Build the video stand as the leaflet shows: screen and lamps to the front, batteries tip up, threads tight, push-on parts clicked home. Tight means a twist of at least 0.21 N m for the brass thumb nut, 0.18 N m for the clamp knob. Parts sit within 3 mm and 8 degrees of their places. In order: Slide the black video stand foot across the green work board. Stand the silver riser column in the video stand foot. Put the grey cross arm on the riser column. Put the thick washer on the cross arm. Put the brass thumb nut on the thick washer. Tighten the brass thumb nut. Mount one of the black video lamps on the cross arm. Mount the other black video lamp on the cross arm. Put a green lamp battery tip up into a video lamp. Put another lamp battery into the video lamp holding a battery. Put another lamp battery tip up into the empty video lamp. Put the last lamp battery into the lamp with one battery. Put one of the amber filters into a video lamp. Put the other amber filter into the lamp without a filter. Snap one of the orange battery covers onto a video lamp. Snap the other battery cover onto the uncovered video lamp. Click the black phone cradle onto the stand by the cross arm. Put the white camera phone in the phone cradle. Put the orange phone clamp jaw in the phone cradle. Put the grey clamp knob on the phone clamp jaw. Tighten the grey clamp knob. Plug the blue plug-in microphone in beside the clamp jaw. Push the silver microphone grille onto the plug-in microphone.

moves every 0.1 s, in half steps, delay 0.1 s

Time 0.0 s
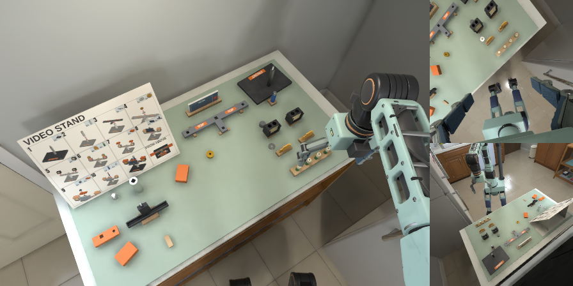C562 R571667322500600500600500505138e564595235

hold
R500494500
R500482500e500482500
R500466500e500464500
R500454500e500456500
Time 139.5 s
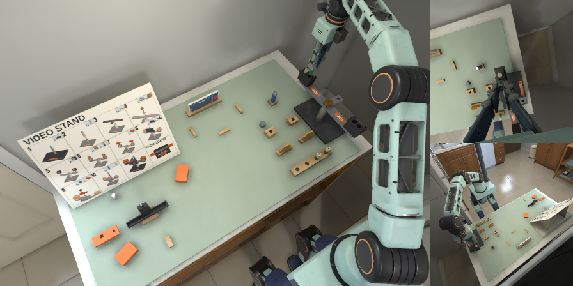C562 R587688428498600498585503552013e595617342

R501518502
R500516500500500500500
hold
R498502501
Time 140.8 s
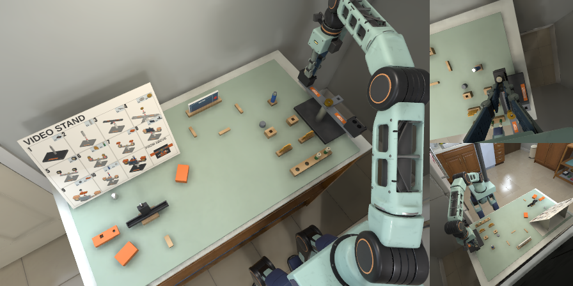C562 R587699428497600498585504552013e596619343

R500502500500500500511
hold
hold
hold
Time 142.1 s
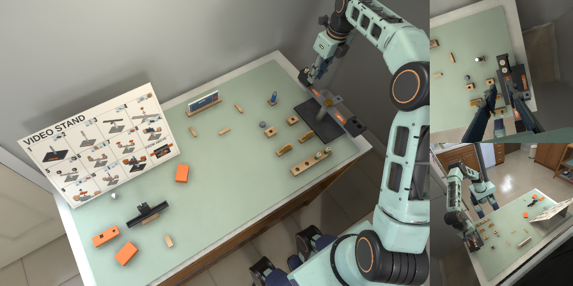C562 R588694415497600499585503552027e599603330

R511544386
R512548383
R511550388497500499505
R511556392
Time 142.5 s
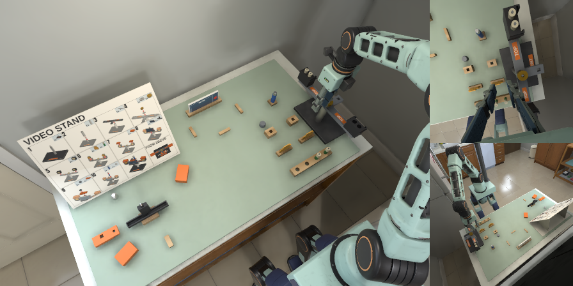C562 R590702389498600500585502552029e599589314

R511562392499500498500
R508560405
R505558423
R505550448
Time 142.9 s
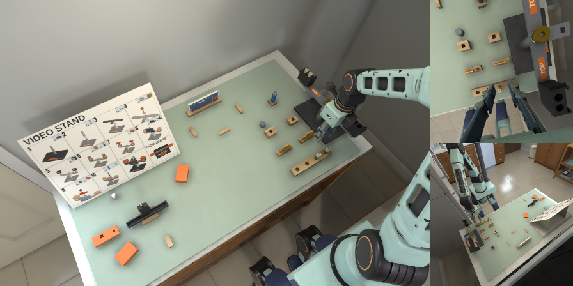C562 R593715367499600501585500552034e599584304

R502536474
R501520489
hold
hold
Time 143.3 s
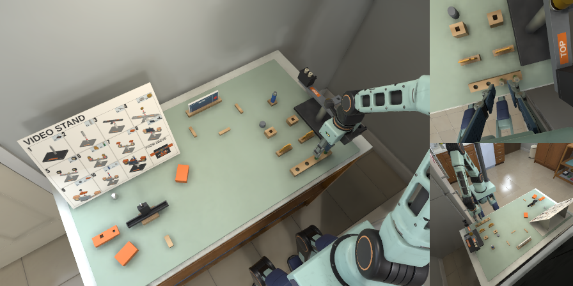C562 R593723359499600500585501552034e599584305

hold
R500500500
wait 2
R500514500
R500528500499500498500
R500534500
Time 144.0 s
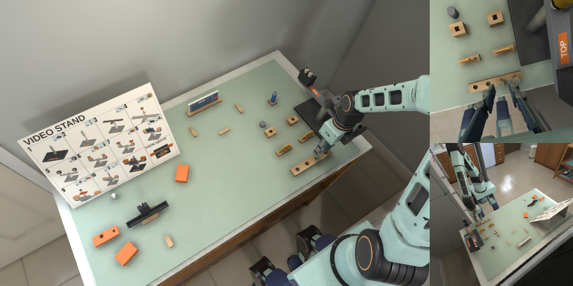C562 R593724359499600500585501552034e599585306

R500530500
R500516500
R500506500
R500500500
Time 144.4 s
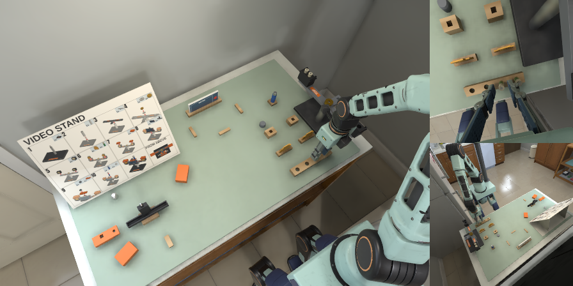C562 R593730359500600499585500552034e599588311

hold
R500500500500500500466
hold
hold
hold
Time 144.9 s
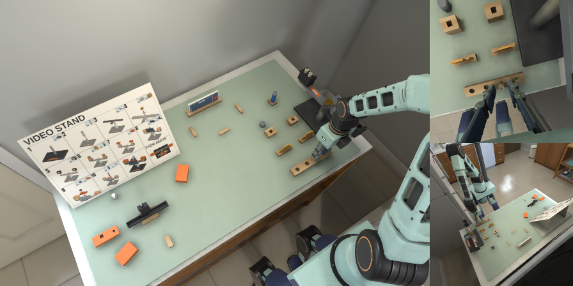C562 R593731359500600499585500552022e599588311

hold
hold
hold
hold
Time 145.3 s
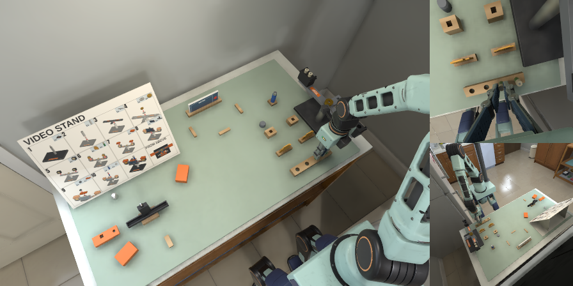C562 R593731359500600499585500552013e599588311

R500484500
R500468500
R503448501
R505432503
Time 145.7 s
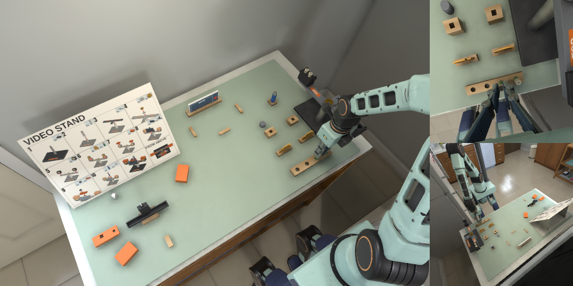C562 R593727359500600500585500552012e599586308

R514414506
R524402511
R537398518499500503500
R551404524
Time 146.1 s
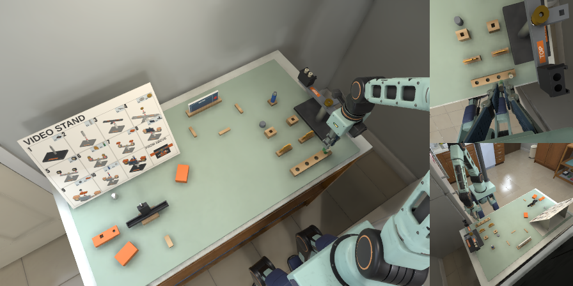C562 R596709361500600500585500552012e598580295

R566414532
R576424535498500501500
R574450536
R569474535498500501500
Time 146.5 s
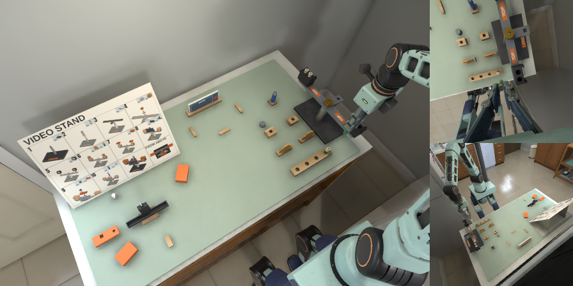C562 R612688368498600499585502552013e601579292

R547500523
R524516511
R509514503
hold
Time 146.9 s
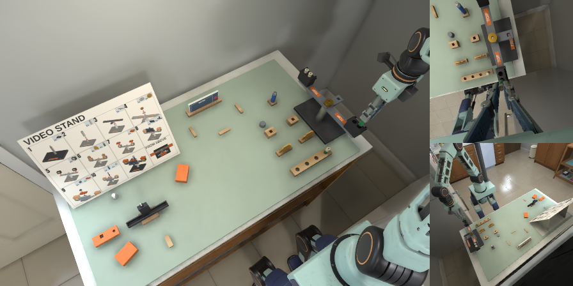C562 R620688372498600498585503552012e604581296

hold
hold
hold
R501510502501502502500
R501518502499502503500
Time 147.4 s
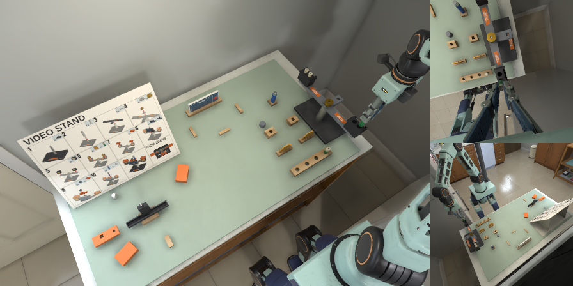C562 R620688372498600498585502552012e604581296

R501518502
R500514500e509504503
R499510498
hold
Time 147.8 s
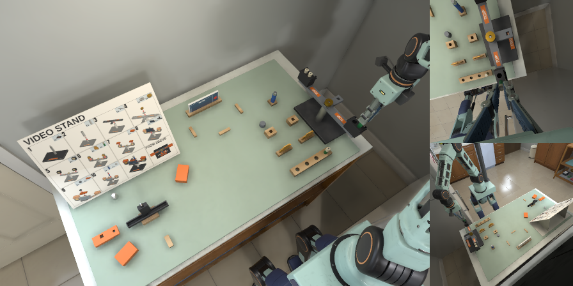C562 R620692373497600498586503552012e606582298

hold
R498508501
R498518501
R500528500
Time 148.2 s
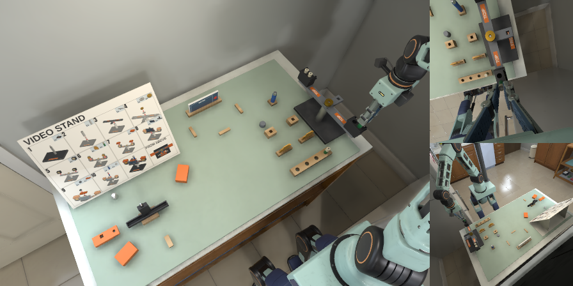C562 R620693372497600498586503552013e606582298

R500532500
R500526500
R500516500
R500508500
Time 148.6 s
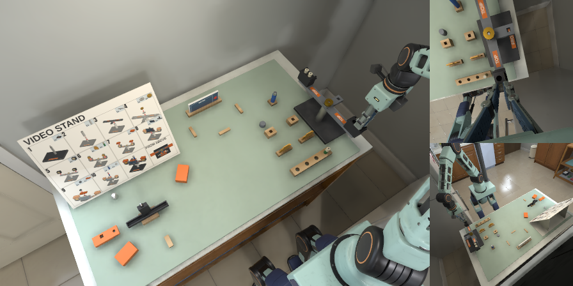C562 R620699373497600498586504552012e607583301

R500504500500500500511
hold
hold
hold
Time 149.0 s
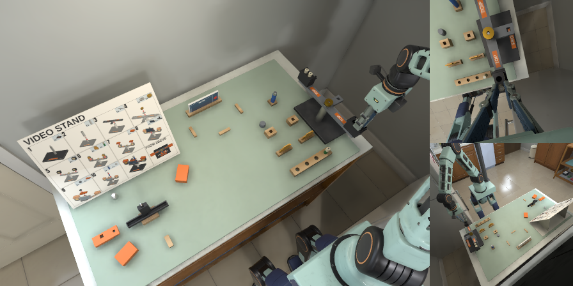C562 R620700373497600498586503552022e607583301

hold
hold
R499488498
R495468497500500500503
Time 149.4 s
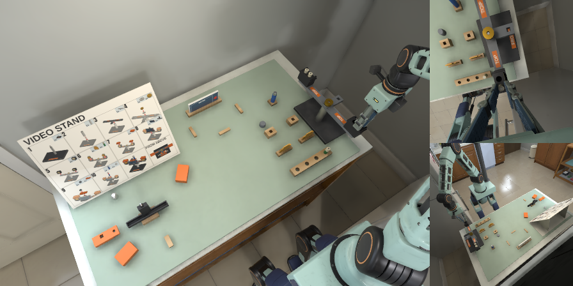C562 R620700372497600498586504552023e607583301

R478446490
R455440483501500497510
R435484474
R430542471501498497500
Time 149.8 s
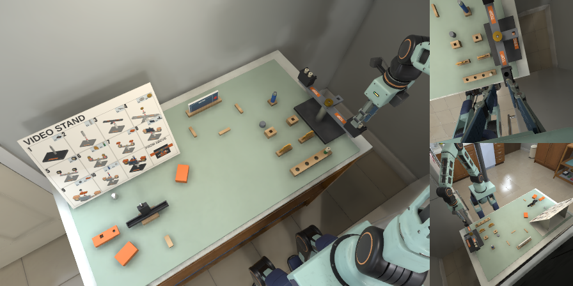C562 R611690369499600499586502552034e602580293

R448588481
R469610487
R486610494500500500500
R492598496
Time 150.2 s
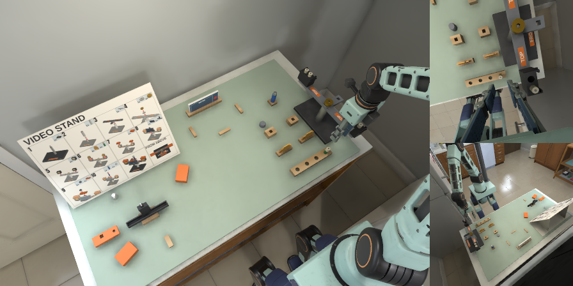C562 R603709365500600499585501552034e601581298

R497572499
R500546500
R499522498
hold
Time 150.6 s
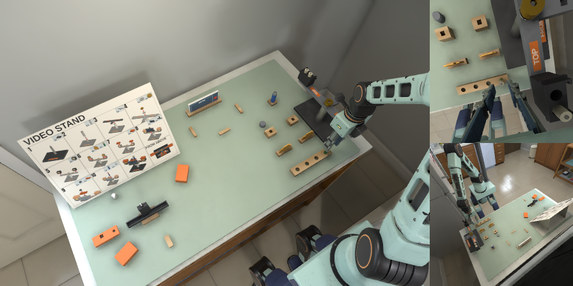C562 R603723365500600499585501552034e603586308

hold
hold
hold
R501514502502500499500
R501528502
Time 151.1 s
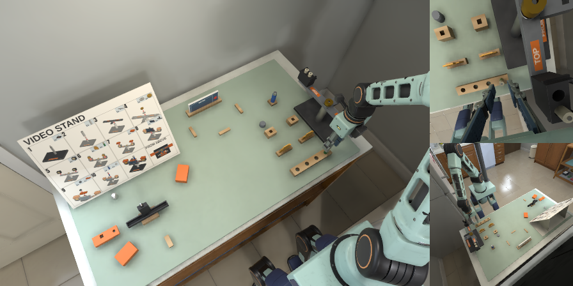C562 R603723365500600499585501552034e603587308

R500532500
R500528500
R499518498
R500506500
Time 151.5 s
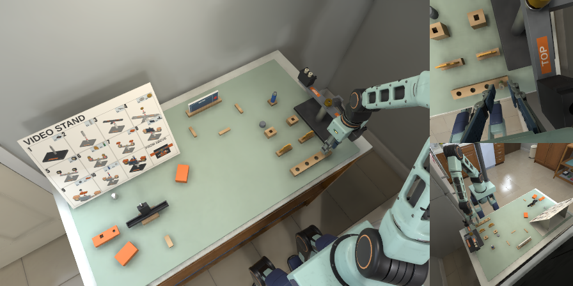C562 R603730365500600500585500552034e603589313

hold
R500498500500500500466
hold
R500500500
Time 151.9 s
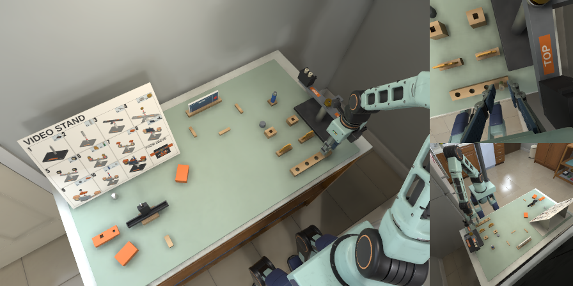C562 R603730365500600500585500552031e603589313

hold
hold
hold
hold
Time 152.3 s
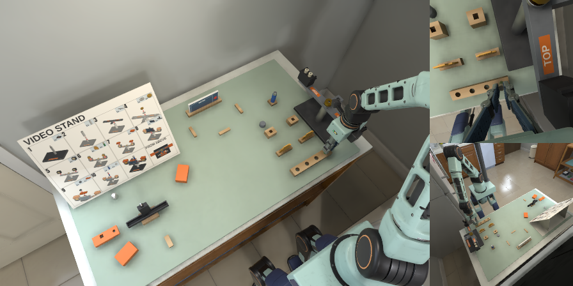C562 R603730365500600500585500552013e603589313

hold
R500484500
R500464500
R503438501
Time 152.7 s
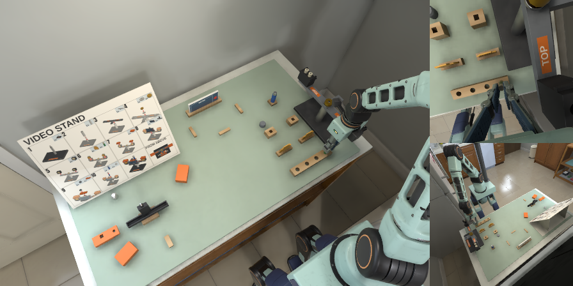C562 R603728365500600500585500552013e603589312

R503418503
R508398506
R514386510
R525382520499500503500
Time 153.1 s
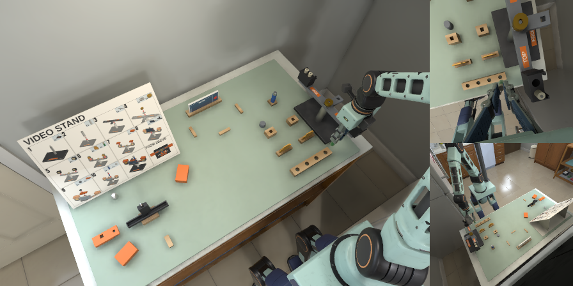C562 R604708366500600501585500552013e601582300

R536388529497500503500
R550412541
R558446547496500501500
R544488534
